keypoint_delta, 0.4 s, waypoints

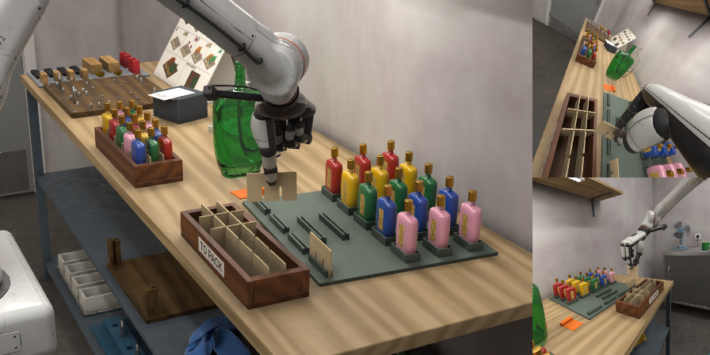R 12 564 1539, 3 99 11, 5 -11 99, 0, tips 21 54 176, 24 73 178, 9 64 89, -15 61 80, -32 60 72. Base. Camera 742, 0 35 94, 100 0 0

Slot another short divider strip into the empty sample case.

R462539450493500500477500497t501510497i502491496m500500500r501500500l501500500 B500500500
